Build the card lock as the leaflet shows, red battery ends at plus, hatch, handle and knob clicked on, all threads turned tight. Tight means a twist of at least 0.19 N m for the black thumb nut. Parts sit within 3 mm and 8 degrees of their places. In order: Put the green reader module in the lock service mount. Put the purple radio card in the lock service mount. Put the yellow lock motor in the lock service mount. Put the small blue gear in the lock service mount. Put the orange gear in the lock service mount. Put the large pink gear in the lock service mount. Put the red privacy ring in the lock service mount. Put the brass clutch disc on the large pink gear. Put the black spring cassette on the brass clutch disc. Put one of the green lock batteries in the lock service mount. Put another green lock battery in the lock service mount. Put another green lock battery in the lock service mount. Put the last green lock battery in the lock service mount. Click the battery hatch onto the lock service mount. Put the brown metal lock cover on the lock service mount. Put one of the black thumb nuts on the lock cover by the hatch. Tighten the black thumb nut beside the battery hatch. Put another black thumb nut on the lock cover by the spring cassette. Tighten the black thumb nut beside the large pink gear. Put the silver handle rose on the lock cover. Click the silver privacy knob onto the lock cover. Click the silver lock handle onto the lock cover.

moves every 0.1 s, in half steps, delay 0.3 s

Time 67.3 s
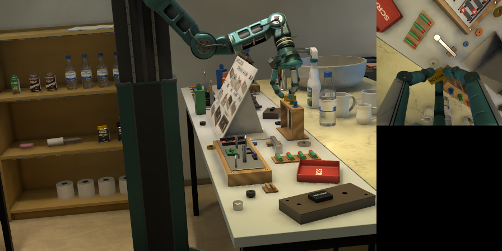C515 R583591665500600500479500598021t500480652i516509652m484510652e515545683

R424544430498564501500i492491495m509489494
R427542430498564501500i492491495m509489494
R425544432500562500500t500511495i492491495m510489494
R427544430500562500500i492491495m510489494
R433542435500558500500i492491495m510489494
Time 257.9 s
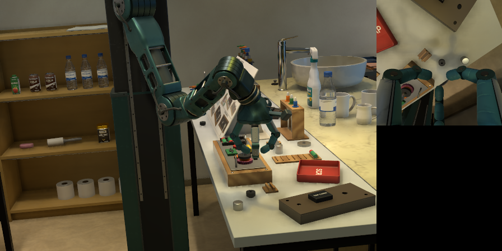C515 R543607565500600501408500461032t500475637i521512636m479512637e490581602

R515504516500494500500
R535508539499488498500
R554512564499482498500
R565514579500478500500
R571514589500474500500
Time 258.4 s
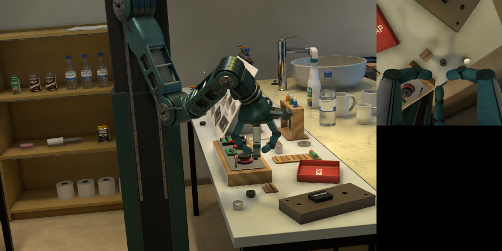C515 R545608567500600500409500458032t500475637i521512636m479512637e490581603

R572514591500474500500
R572516591500474500500
R572516591502474499500
R573514592502472499500
R573514592502472499500
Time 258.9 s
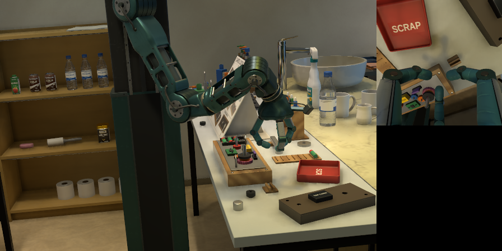C515 R562612587499600500420499441032t500475637i521512636m479512637e497581610

R574514590502474499500
R571516589500474497500
R572516591500474497500
R572516591502474499500
R570514588502474499500
